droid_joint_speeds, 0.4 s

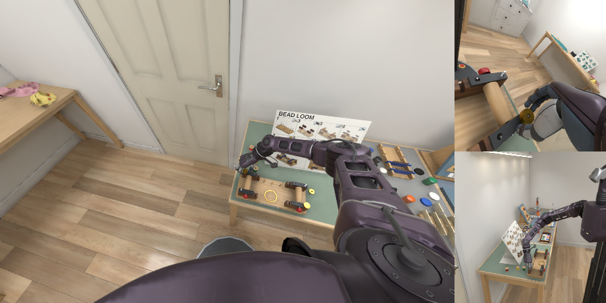R joints 58 41 -96 71 119 -45 -87, 454 -149 86, -1 -1 -100, -6 100 -1, 30, tips 13 18 105, 20 61 106, 6 61 105, -8 33 55, -18 33 50. Torso joints 838. Base. Head -8 55. Camera 122 -13 748, 57 -8 -82, -14 -99 0

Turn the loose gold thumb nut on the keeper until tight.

[0.09, -0.41, -0.02, -0.63, -0.03, -0.89, -1.09, 0.63, 0.000, 0.000, 0.000, 0.000, 0.000, 0.000, 0.000, 0.000, 0.000, 0.000, 0.000, 0.000, 0.000, 0.000, 0.000, -0.001, 0.000, 0.000, 0.000, 0.00, 0.00]
